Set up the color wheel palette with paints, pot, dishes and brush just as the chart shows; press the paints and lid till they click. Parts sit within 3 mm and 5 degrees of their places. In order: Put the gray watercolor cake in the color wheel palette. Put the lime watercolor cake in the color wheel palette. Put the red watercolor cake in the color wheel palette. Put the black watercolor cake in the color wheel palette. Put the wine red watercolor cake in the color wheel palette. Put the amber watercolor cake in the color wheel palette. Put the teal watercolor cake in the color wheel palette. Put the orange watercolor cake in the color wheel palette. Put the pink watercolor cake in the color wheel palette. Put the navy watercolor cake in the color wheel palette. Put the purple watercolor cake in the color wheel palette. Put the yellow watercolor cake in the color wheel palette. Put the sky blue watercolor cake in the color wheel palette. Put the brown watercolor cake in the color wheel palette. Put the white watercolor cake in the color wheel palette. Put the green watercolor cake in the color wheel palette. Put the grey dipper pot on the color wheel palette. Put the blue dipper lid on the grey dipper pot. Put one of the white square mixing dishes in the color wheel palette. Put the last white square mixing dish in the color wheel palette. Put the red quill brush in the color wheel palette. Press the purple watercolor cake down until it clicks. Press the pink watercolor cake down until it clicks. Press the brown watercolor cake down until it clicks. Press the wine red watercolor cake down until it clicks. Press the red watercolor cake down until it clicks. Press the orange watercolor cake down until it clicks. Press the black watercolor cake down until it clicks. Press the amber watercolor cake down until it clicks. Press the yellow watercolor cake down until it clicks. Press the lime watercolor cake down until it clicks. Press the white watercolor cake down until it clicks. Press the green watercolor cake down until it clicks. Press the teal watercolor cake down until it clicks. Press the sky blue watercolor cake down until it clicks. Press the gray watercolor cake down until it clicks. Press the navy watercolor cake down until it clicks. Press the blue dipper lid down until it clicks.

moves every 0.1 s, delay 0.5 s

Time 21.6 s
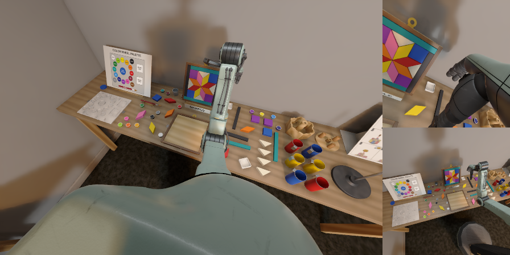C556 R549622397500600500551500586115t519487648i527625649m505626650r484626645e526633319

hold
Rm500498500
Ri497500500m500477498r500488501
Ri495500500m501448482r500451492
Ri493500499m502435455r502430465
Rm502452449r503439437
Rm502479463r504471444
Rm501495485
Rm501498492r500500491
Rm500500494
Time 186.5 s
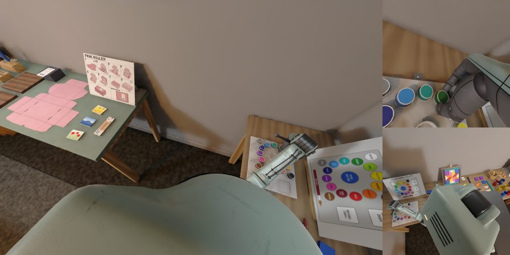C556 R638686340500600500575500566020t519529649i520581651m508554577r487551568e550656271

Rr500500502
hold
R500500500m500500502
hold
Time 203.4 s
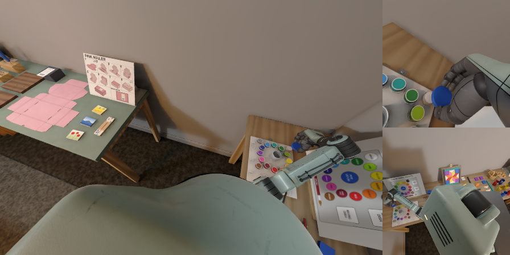C556 R651676336501600501542499591046t519522649i531587650m508586649r487550570e570643272

R484503494
R495506499
R500505500500500501500
hold
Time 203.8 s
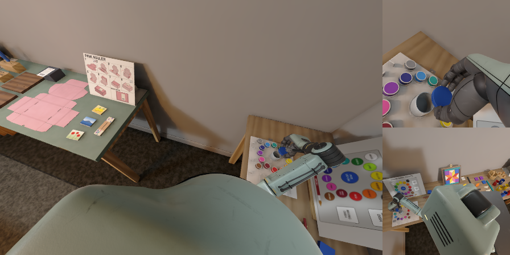C556 R627675328501600500534499594046t519522649i531586650m508586649r487552568e552657265

hold
hold
hold
R503501499502500505500
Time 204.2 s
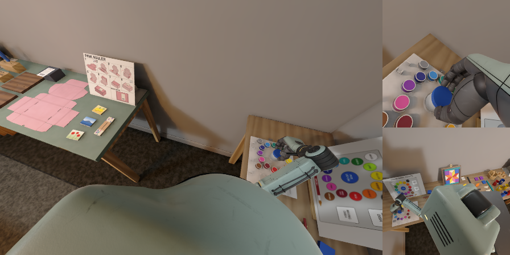C556 R623676327500600500532500595046t519522649i531586650m508586649r487552568e549658264

R506502498504500511500
R506503498504500511500
R504503499503500509500
R500502500
R498500501
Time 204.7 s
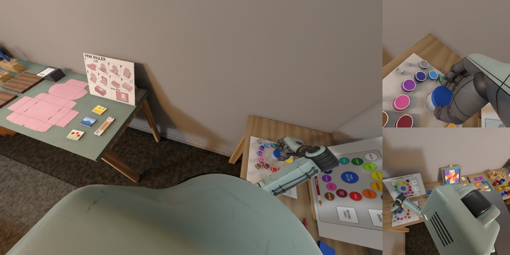C556 R624677327497600501532500595046t519522649i531587650m508586649r487552568e551658263

R497500501500500500500
R497500501
R497502501498500495500
R497503501497500490500
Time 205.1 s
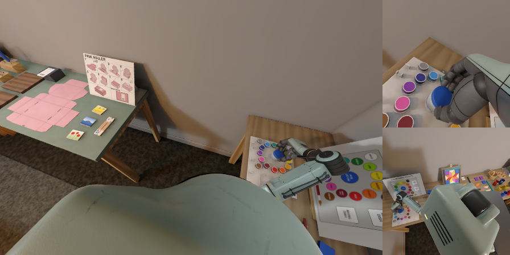C556 R624678327484599506532500595046t519522649i531586650m508586649r487552568e555656263

R496503502497500489500
R497504501497500491500
R499503500498500494500
R500501500499500498500
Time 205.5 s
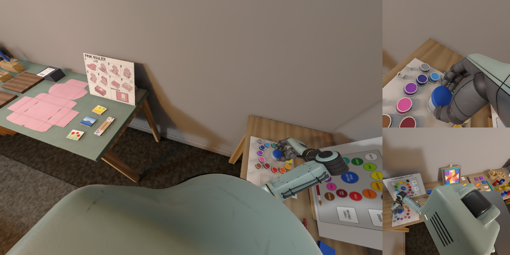C556 R623678327487599505532500595046t519522649i531586650m508586649r487552568e553657263

hold
hold
Rt501505500i500498500m500498500
Rt501500500i500500501m500499500
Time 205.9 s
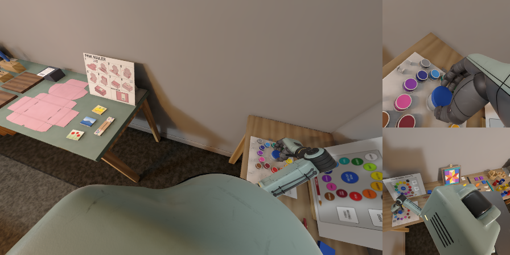C556 R623680327500600500532500595046t519522649i531587650m508586649r487552568e548659263

Rt500499500i500501500m500501500
R500500500
Rt500499500i500501500m500501500
Rt500499500i500502500m500502500
Rt500495500i500505500m500506500r500500501
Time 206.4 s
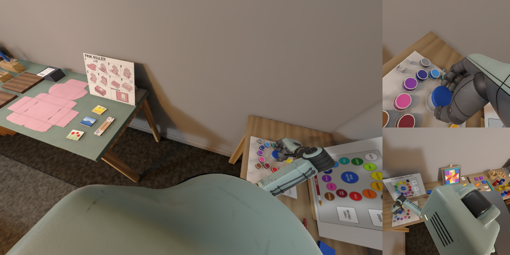C556 R623680327500600500532500595046t519522649i531587650m508587650r487552568e548659263

Rt500494500i500508500m500508500r500498505
Rt500496500r500499506
Rr500499506
Rr500499506
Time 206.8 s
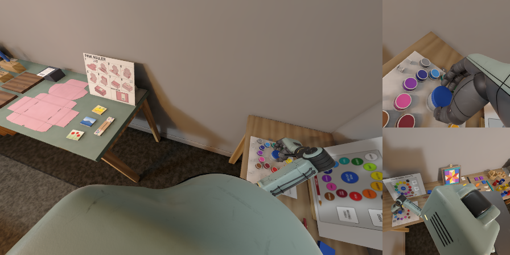C556 R623680327500600500532500595050t519520649i531589650m509588650r487552568e548659263

Rr500498505
R500498500t500501500r500498504
R500495500
R500491500
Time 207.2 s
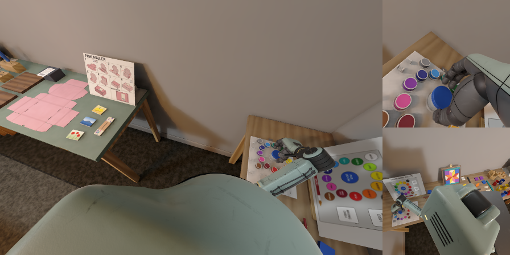C556 R623680327500600500532500595062t519515649i531596650m509596650r487551573e548659263

R500489500r500500501
R500491500
R500495500
hold
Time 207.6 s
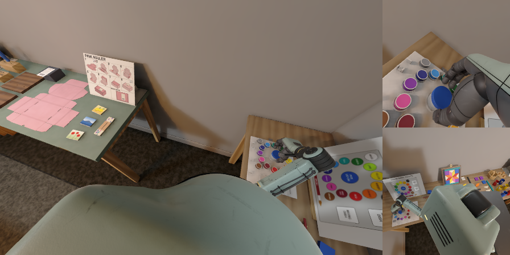C556 R623679327500600500532500595062t519515649i531596650m509596650r487548579e549659263

hold
hold
Rt500499500i499502500
Rt500493501i497509501m499489497
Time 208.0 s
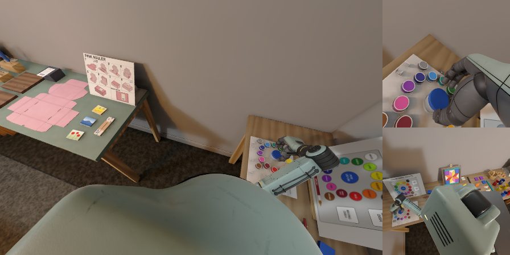C556 R623675327500600500532500595062t519515649i531596650m509596650r487548580e550658264

Rt500483501i494519501m498469477
Rt501477500i493520500m499460455
Rt501479498i493516498m500471448
Ri494510497m501487464
hold
Rm500499495
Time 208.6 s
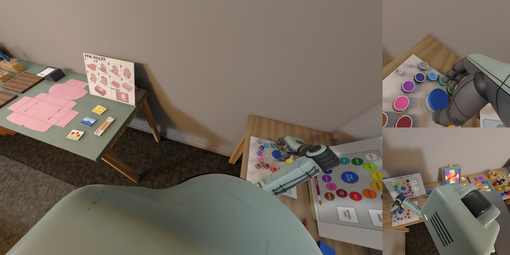C556 R623675327500600500532500595066t519511650i529602651m508590648r487548580e550658264

hold
hold
hold
hold
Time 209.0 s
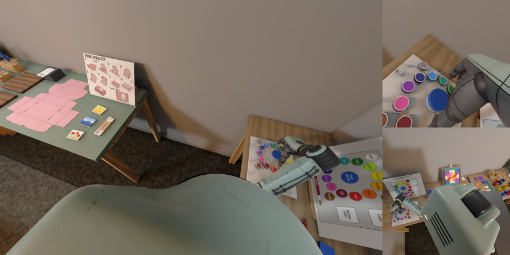C556 R623675327500600500532500595081t520488648i521623649m507553593r487548580e550658264

hold
R503496495t500505501i500495501
R507493490t500508501i500491501
R513493481t500511501i500489501
R517495474t500511500i500489500
R519499468t500511500i500490500
R519503467t500511500i500489500
R515507474t500506500i500494500
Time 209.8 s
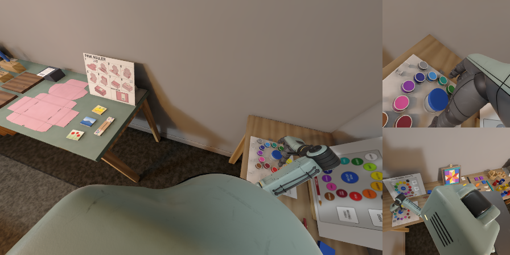C556 R624674325500600500532500595078t520490648i520622649m507553590r487548580e551658263

R510509482t500505500i500495500
R504506491t499500500
Rt500504500i500494500m501500498r500500499
Rt500501500i500499500m501500500r500500501
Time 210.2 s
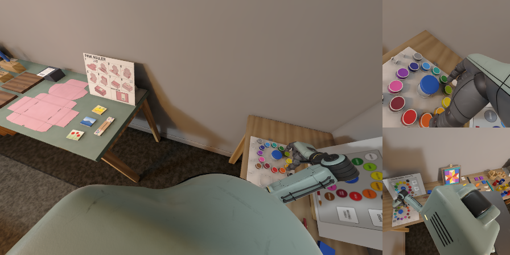C556 R631673314500600500532500595057t520504649i520607650m507553590r487548580e555656258

Ri500499500r500500501
Rt500501500i500502500m500500501r500500501
B496500500
B488500500
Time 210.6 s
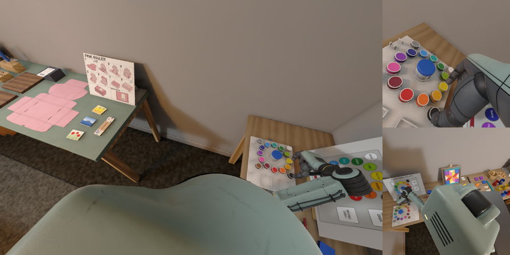C556 R635675307500600500532500595049t520509649i520601650m507553590r487548580e556657256

R500499499 B480500500
B472500499
B465500499
B458500500
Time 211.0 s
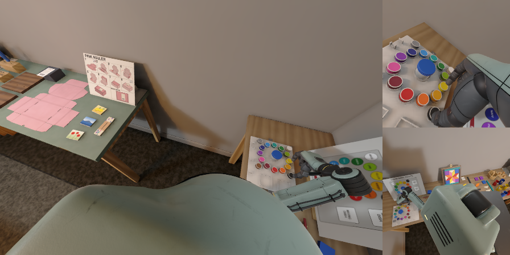C556 R635675307500600500532500595046t520511649i520600650m508553590r487548580e556657256

B453500500
B448500500
B443500500
B440500500
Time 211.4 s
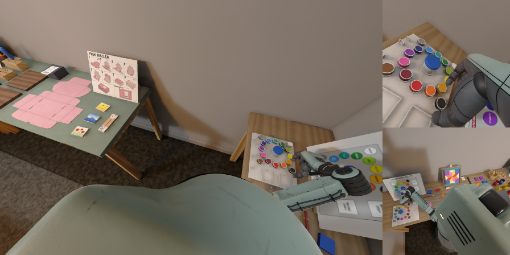C556 R635675307500600500532500595046t520511649i520600650m508553590r487548580e557656258

B439500500
B439500500
B439500500
B440500500
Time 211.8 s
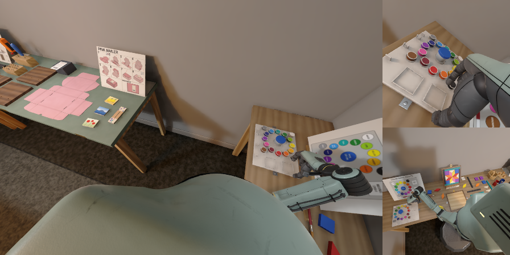C556 R635675307500600500532500595046t520511649i520600650m508553590r487548580e557656259

B443500500
B448500500
B452500500
B458500500
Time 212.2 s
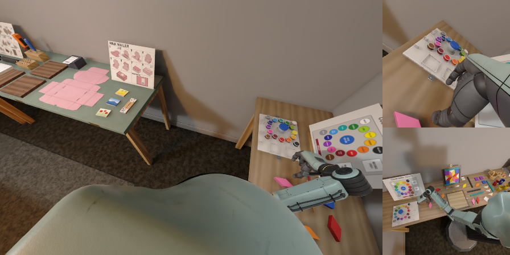C556 R635675307500600500532500595046t520511649i520600650m508553590r487548580e558657259

R500500501 B464500500
B472500500
B480500500
B488500500
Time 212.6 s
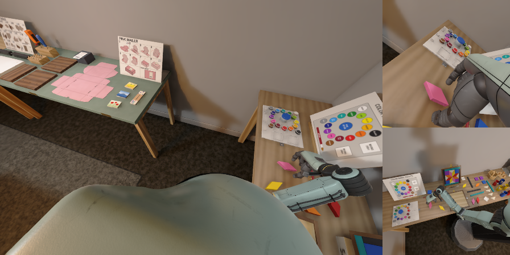C556 R635675307500600500532500595046t520511649i520600650m508553590r487548580e557657259

hold
hold
R500501499
R500500492500500499500
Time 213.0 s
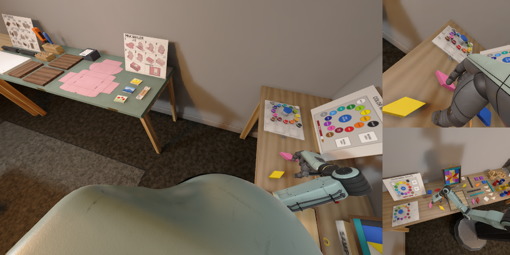C556 R635675307500600500532500595046t520511649i520600650m508553590r487548580e556657257

R500499482499500498500
R500500469499500497500
R501500458499499496500
R503500447498499494500
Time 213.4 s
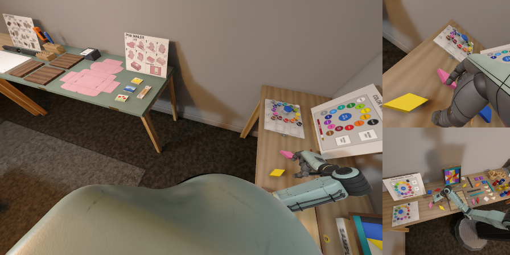C556 R635675307500600500532500595046t520511649i520600650m508553590r487548580e556656256

R504501439497500492500
R503501435496500492500
R501501434496499493500
R501501434497499494500
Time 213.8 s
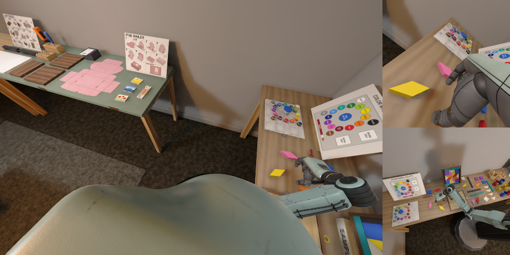C556 R635675297504600499532499595046t520511649i520600650m508553590r487548580e554658253

R501502434497498494500
R501502433497498494500
R501501432497499495500
R502501433498499496500
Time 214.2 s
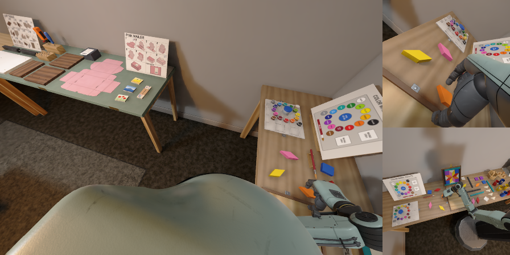C556 R637675266517598495531499595046t520511649i520600650m508553590r487548580e548661242

R504501433498498496500
R507501433497498496500
R509501433498498496500
R512501435498498496500
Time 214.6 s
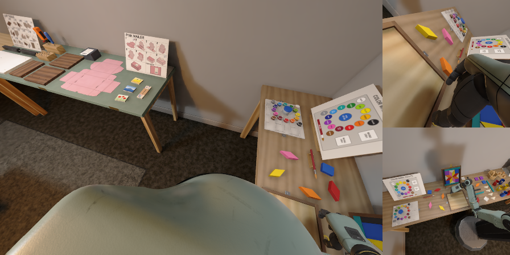C556 R637676240525596493529499596046t520511649i520600650m508553590r487548580e546661234

R516500436498499495500
R523500441498499495500
R528501447497499495500
R534502458497500496500
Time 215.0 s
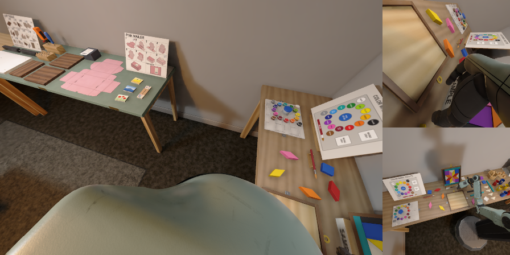C556 R640676207533594493525499597046t520511649i520600650m508553590r487548580e550657219

R537503470498501496500
R538506481498501496500
R536512491498501496500
R528515498
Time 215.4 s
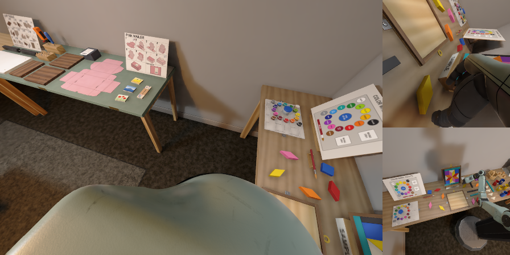C556 R649677180540591492523499597046t520511649i520600650m508553590r487548580e559647204

R515515501499501498500
R506510501
hold
hold
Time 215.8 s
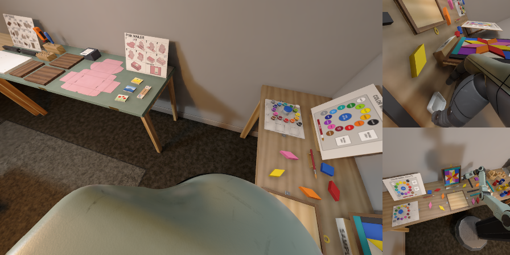C556 R665680170544589490523499597046t520511649i520600650m508553590r487548580e569634197

hold
R500501501
hold
hold
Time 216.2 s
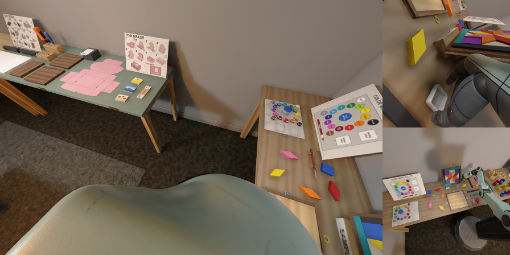C556 R669685170545588489524499597046t520512649i520600650m508553590r487548580e572632196

R499500500
hold
hold
hold
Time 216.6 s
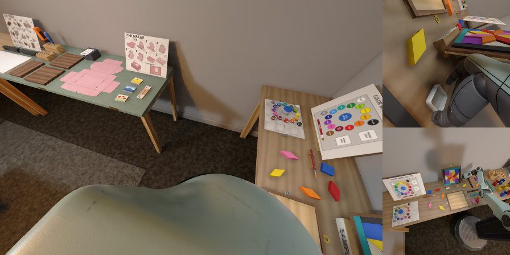C556 R669685170546588489524500597046t520512649i520600650m508553590r487548580e571632197

R504507500500502500500t500504500i500496500
R509514500499503500500t500505500i500494500
R508513500t500505500
R505507499t500505500i500495500
Rt500504500i500495500
Rt500504500
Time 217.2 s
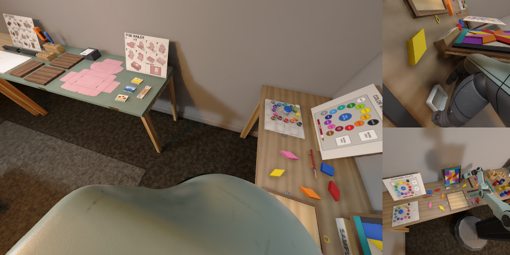C556 R670686170545588488525500597045t520512649i520600650m508553590r487548580e572632197

R499500500t500504500i500496500
Rt500499500i499500500
Rt500503500i500496500m500500499r500500499
Rt500508499i501491499m500499496r500500496
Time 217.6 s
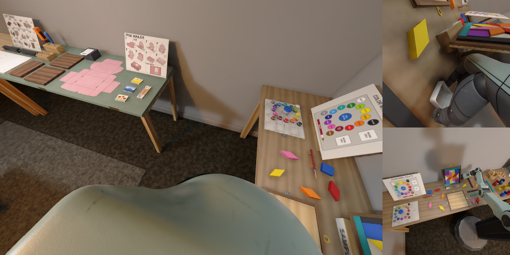C556 R672690170545588487527500596035t520518649i520593650m508553590r487548580e573630196

Rt501513498i502488498
Rm500500496r500500496
Rt501514498i502487498m500500496r500500497
Ri501487498m500500496r500500497
Rm500500496r500500497
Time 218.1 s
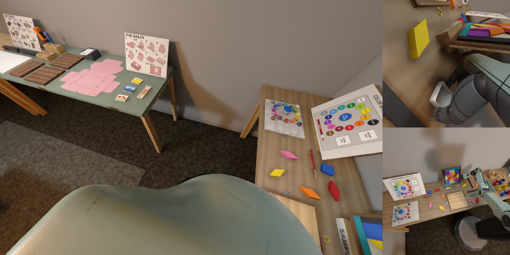C556 R672690170545588487527501596032t520520649i519590650m508553589r487548579e573630196

R501499500m500500496r500501497
hold
Rm500500496r500501497
R499500500
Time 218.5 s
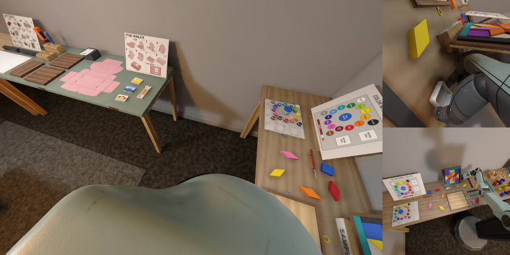C556 R672690170545588487527500596031t520521649i520589650m508552584r487549575e573630196

Rm500501497r500501497
R499495500
R500487500
R494480500m500501499r500501499
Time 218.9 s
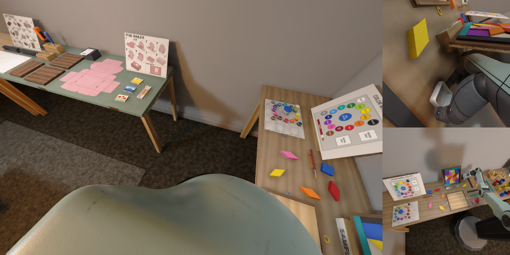C556 R673690170545588487527501596031t520521649i519589649m508552579r487550571e573630196

R484475501
R475476504
R469483509501501500500
R466490513
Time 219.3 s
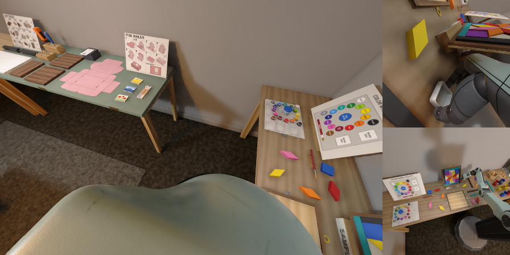C556 R672688170545588487527501596031t520521649i519589649m508553576r487551568e573630197

R466495521
R466498530
R468500541
R474501553
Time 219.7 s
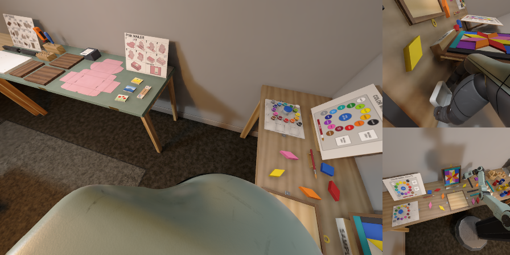C556 R663678172546588487527500596032t520521649i519589649m508554575r487551568e565640200

R481501562500500501500
R489501567
R495501568501500500500
R500500568
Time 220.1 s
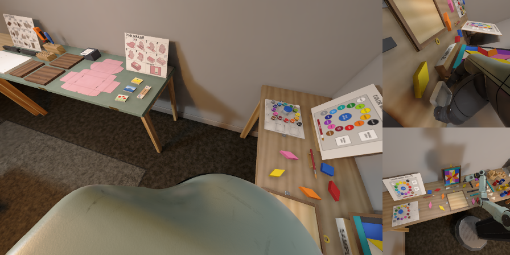C556 R650676182546588486528500596032t520521649i519589649m508554575r487551568e556649206

R504500567501500500500
R507500566
R509500566
R511500567
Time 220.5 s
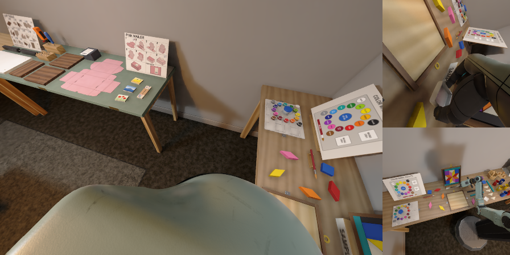C556 R643676209545588486529501596032t520521649i519589649m508554575r487551568e546660222

R512500566
R513500566
R514500566
R515500566t500513498
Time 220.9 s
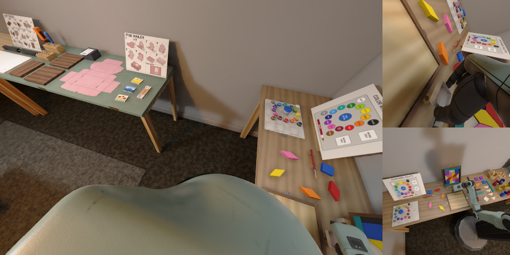C556 R646676242545588485529501596032t520521649i519589649m508554575r487551568e542663236

R515499566501500499500
R515499566
R514500566
R513500566
